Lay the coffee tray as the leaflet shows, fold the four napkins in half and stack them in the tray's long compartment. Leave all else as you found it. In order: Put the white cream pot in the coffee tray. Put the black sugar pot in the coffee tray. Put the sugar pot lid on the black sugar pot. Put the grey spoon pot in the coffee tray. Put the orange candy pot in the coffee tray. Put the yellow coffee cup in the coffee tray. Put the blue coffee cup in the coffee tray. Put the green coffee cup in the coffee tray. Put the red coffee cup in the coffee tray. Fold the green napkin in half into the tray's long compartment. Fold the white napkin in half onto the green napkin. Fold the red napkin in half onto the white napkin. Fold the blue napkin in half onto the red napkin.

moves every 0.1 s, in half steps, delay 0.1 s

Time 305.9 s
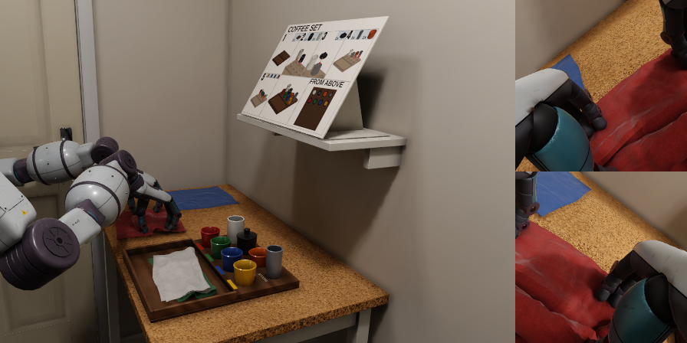C515 R423636578502600501587498550054t522521653i530596655m506596654e394599450 L403637618504600502406504466053t522477653i530404655m506404655e264604600

Rt500504500 Lm500505500
Rt500504500i500495500m500495500 Lt499497500i500505500m500505500
Rt500504500i500495500m500495500 Lt499497500i500505500m500505500
Ri500495500 Lt499497500i500505500m500505500
Rt499505500i500495500m500496500 Lt499496500i500505500m500505500
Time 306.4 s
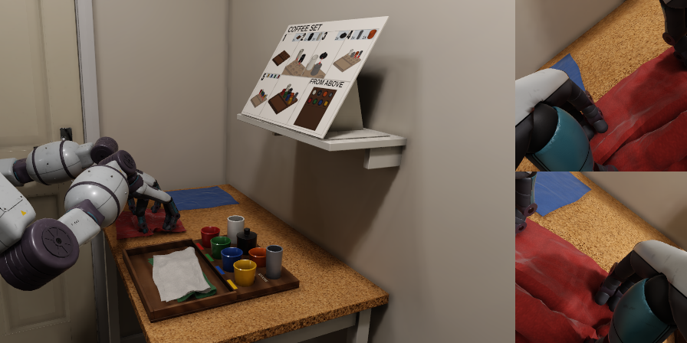C515 R423636578502600501586498550045t522523653i530588655m506589654e394599450 L403637618503600502406504466043t522475653i530412655m506412655e264604600

Rt499506500i500495500m500496500 Li500505500m500505500
Ri500495500m500496500 Lt499495500i500505500m500505500
Rt500507499i500495500m500496500 Lt499494500i500505500m500505500
Rt500508499i500495500m500496500 L502510501i500505500m500505500
Ri500495500m500496500 Lt499498500i500505500m500505500
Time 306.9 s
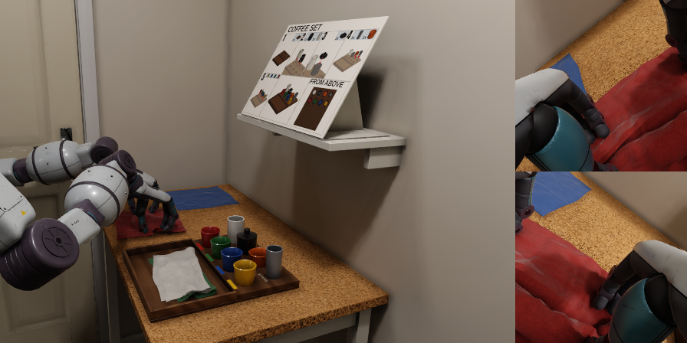C515 R423636578502600501586498550036t522525654i530581655m506583654e394599449 L402637618503600502406504466034t522473654i530419655m506419655e264604600

Ri500495500m500496500 Li500505500m500505500
Rt500507500i500495500m500496500 Lt500498499i500505500m500505500
Ri500495500m500496500 Li500505500m500505500
Rt500508500i500495500m500496500 Li500506500m500505500
Rt500509499i500495500m500496500 Li500506500m500505500
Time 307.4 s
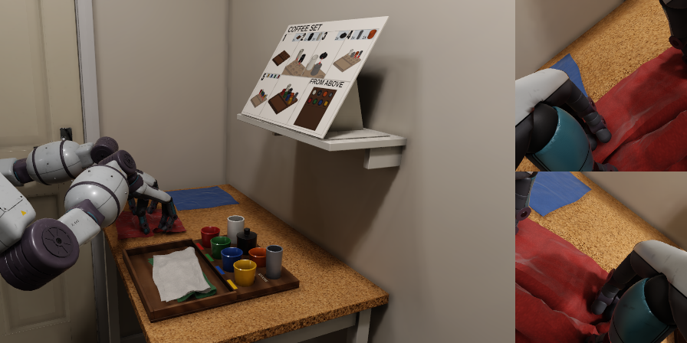C515 R423636578502600501586498550027t522527654i530573655m506576654e394599449 L403637618503600502406504466027t522474653i530427655m506427655e264604600

Rt500510499i500494500m500495500 Li500506500m500506500
Rt500510499i500494500m500495500 Li500506500m500506500
Rt500509499i500494500m500495500 Li500506500m500506500
Rt500509499i500494499m500495500 Li500506499m500506500
Rt500509499i500495499m500495500 Lt500491499i499505498m500502499
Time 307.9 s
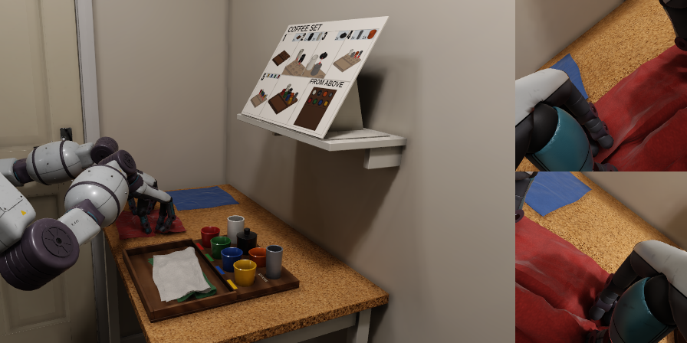C515 R423636578502600501586498550014t521533654i530565655m506569654e394599449 L403637618503600502406504466018t522474653i530435655m506436655e264604600

Rt500509499m500495500 Lt501479496i499511495m500505497
Rt500509499m500495500 Lt502468492i499516493m501507495
Rt500509499m500495500 Lt503469491i499516493m501509496
Rt500509499
Rt500509499 Lt502479493m500507497
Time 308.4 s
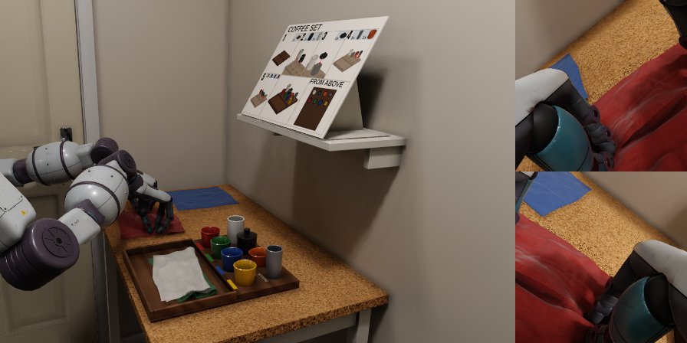C515 R423636578502600501586498550002t521538654i530561654m506562655e394599449 L403637618504600502406504466000t522457651i531445652m507442652e264604600

Rt500510499 Li498513493m500507497
Rt500510499 Lt503478492
Rt501510497i500498499m500497498 Lt503478492
Rt502522493i499490496m500493496
Rt503532488i499483492m501490494
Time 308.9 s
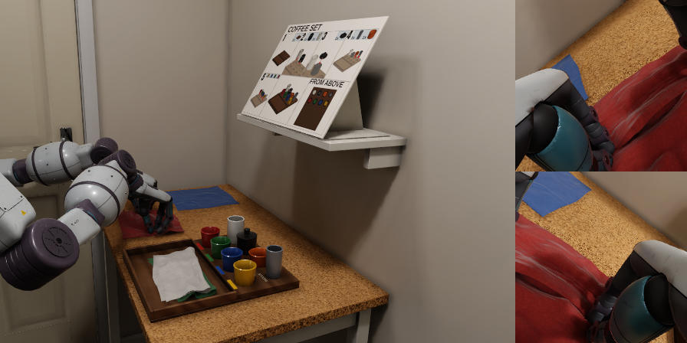C515 R423636578502600501586498550000t521542654i530560654m506561655e394599449 L403637618504600502406505466000t521456651i530444652m506443652e264604600

Rt504535486i499481491m501489494 Lt503478492
R503508500
Rt505534487m500492496
hold
R501508498
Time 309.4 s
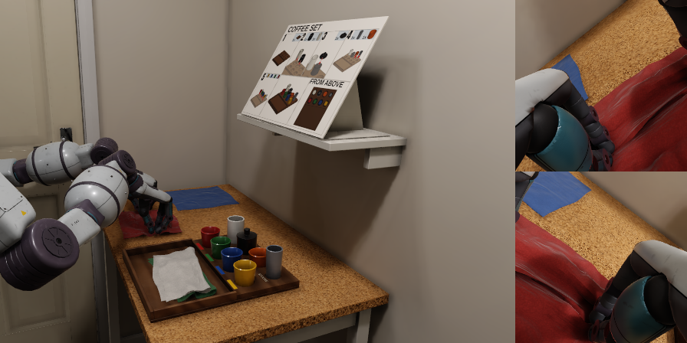C515 R423636578502600501586498550000t521543654i528561654m505558653e394599449 L403637618504600502406505466000t521455651i530444652m506443653e264604600

Ri500480491
hold
R501508498
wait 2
R500508500
R498508499
hold
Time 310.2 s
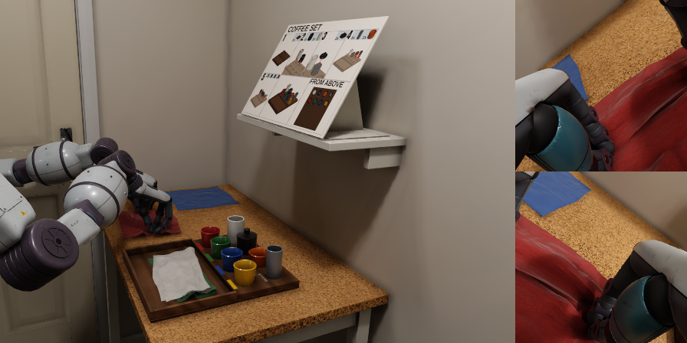C515 R422636578502600501586498550000t521544654i531560654m505558653e394599449 L403637618504600502406505466000t521455651i530444652m506443653e264604600

hold
R500508497
L499508502
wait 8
R501502498 L499500502
R501496498 L499494502
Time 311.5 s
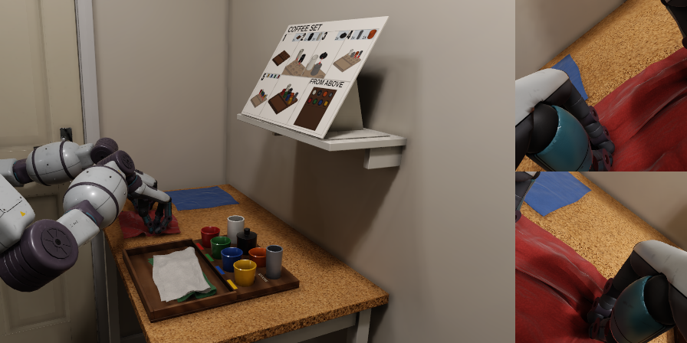C515 R422636578502600502586497550000t521546654i531560654m505559654e393600449 L403637618504600502406505466000t521455651i530444652m506443653e264604600

R500490500 L499488502
R500484500 L500484500
R500482500 L498482499
R500482497 L498484499
R498484499 L500484500
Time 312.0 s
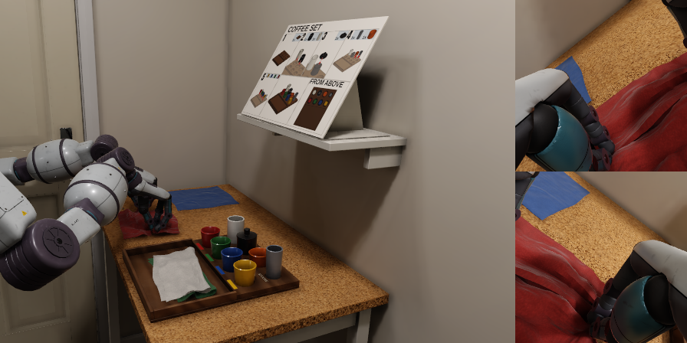C515 R422633578502600501586497550000t521547653i531559654m505559654e394599449 L403634618504600502406504466000t521455651i530443653m506446651e264603601

R500486500 L500486500
hold
Li499511493m500499498
L500502500t503482493i499509494m500498499
Lt502490497i499505497m500496501
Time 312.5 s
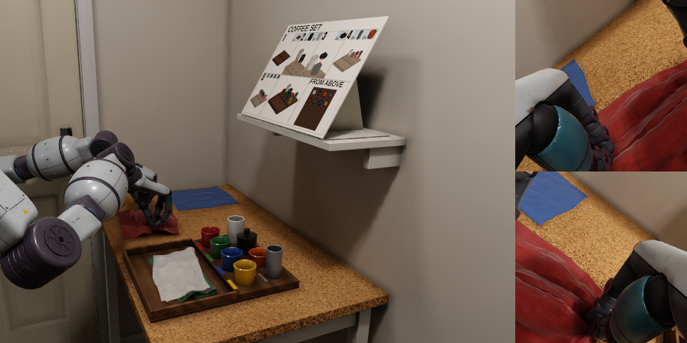C515 R422630578502600501586497550000t521547653i531559654m505559654e395599450 L403631618504600502406504466000t521453651i531442652m506445651e264603601

Lt501498499i499501499m500496502
Lt500506501i500497501m500494503
Lt500508501i501496501
R498502499 L498504499
Lt500504502i500496502m500498501
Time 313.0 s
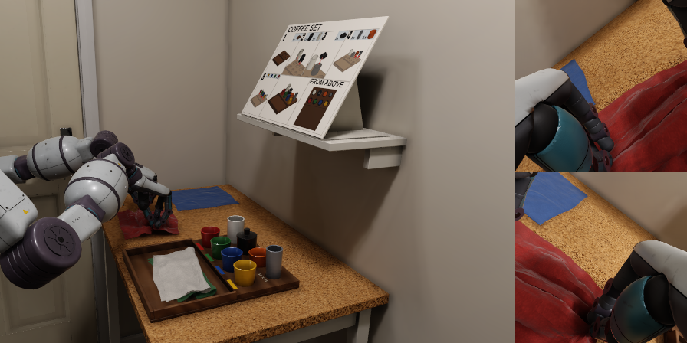C515 R422630578502600501586497550000t521547653i531559654m505559654e395599450 L403631618504600502406504466001t521459651i530437654m506437654e264603601

Lt500499502
R500502500
Lt500495500i500501499
Lt500494500i500501499
R500500500 L500500500t500495500
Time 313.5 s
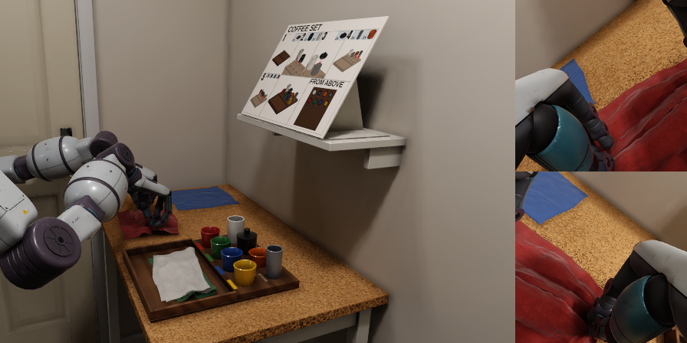C515 R422630578502600501586497550000t521547653i531559654m505559654e395599450 L403631618504600502406504466003t521459653i530435655m506436654e264603601

R500496500 L498496499t500495500i500501500
R500492500 L498494499t500495500
R500490500 L498494499t500495500
R500492497 L498494499t500502500i500494500m500493500
R501492498 L497494497t500507500i500487501m500489500
